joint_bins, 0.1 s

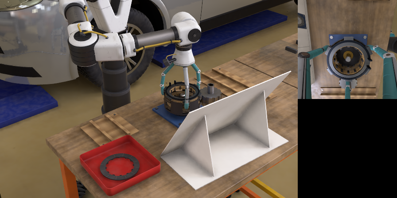R joints 76 35 -79 97 -102 95 99, 497 -76 77, 0 -1 -100, -79 61 -1, 140, tips 0 -73 200, 67 40 200, -67 40 200. Torso joints 401. Base. Camera 1372 -1108 906, -61 59 -53, 71 71 -3

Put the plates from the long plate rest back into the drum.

127 128 127 128 127 127 128 181 128 128 128 128 128 128 128 128 128 128 128 128 128
